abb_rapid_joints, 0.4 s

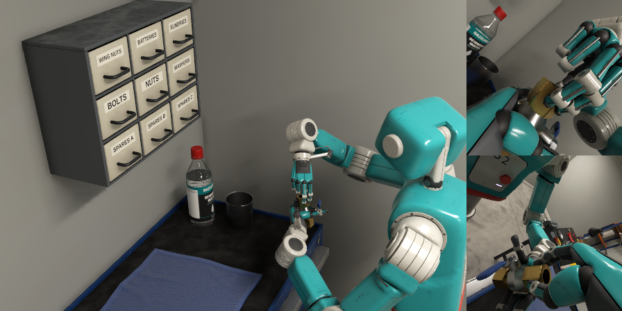R joints 76 29 -42 89 110 -103 -50, 318 -56 224, -1 11 -99, -40 91 10, 16, tips 9 17 82, 17 40 82, 4 47 83, -7 28 37, -15 28 33. L joints 28 13 -33 101 105 -44 38, 307 -83 200, -48 -83 27, -85 51 7, 63, tips 10 20 75, 14 -80 77, 3 -82 76, -8 -83 73, -19 -80 59. Torso joints 484. Camera -73 1053 945, 41 -79 -46, -89 -44 -4
T_ROB_R: MoveAbsJ [75.8,29.1,-42.1,89.0,109.8,-102.5,-49.5], vmax, fine, tool0;
T_ROB_R: g_MoveTo 16.3;
T_ROB_R: Set_thumb [8.9,17.0,81.6];
T_ROB_R: Set_index [16.8,39.9,81.7];
T_ROB_R: Set_middle [4.5,46.6,83.4];
T_ROB_R: Set_ring [-7.1,28.2,36.7];
T_ROB_R: Set_little [-14.5,27.6,33.4];
T_ROB_L: MoveAbsJ [28.1,12.8,-33.0,100.9,105.0,-44.3,38.2], vmax, fine, tool0;
T_ROB_L: g_MoveTo 63.4;
T_ROB_L: Set_thumb [9.6,20.1,74.5];
T_ROB_L: Set_index [13.8,-79.6,77.2];
T_ROB_L: Set_middle [2.6,-81.6,75.7];
T_ROB_L: Set_ring [-8.3,-82.5,72.9];
T_ROB_L: Set_little [-19.5,-79.5,58.7];
Set_torso [484.0];

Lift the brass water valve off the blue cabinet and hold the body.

T_ROB_R: MoveAbsJ [75.8,29.1,-42.1,89.0,109.8,-102.5,-49.4], vmax, fine, tool0;
T_ROB_R: g_MoveTo 1.1;
T_ROB_R: Set_thumb [13.0,43.9,68.5];
T_ROB_R: Set_index [14.6,30.9,78.4];
T_ROB_R: Set_middle [3.5,24.8,71.6];
T_ROB_R: Set_ring [-7.2,28.3,36.5];
T_ROB_R: Set_little [-14.2,27.6,33.4];
T_ROB_L: MoveAbsJ [28.2,12.8,-33.5,101.4,104.6,-43.7,38.6], vmax, fine, tool0;
T_ROB_L: Set_thumb [10.2,19.7,74.4];
T_ROB_L: Set_index [13.7,-81.4,75.3];
T_ROB_L: Set_middle [2.6,-81.5,75.8];
T_ROB_L: Set_ring [-8.4,-83.2,72.4];
T_ROB_L: Set_little [-19.4,-79.6,58.9];
